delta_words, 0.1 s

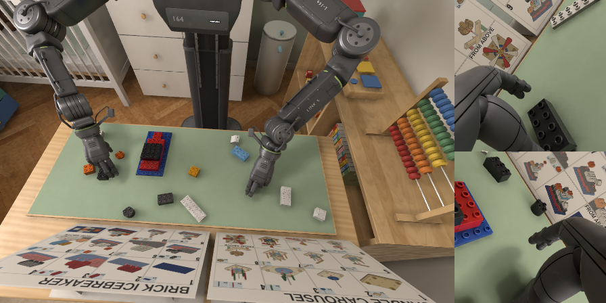R -375 637 331, 1 100 1, 38 0 -92, 81, tips 13 -11 103, 20 88 105, 6 90 105, -9 35 55, -18 33 50. L 110 651 274, 0 100 -1, 41 1 91, 81, tips 12 11 103, 20 -89 104, 6 -89 106, -8 -34 55, -17 -33 50. Base. Camera 700, 2 86 51, 100 -3 0

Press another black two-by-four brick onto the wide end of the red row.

R left 32 down 10 near 11 cw 17t500499500i500501500m500500500r500499501l500500500 L right 0t500500500i500500501m500500500r500500500l500500500 B500500500
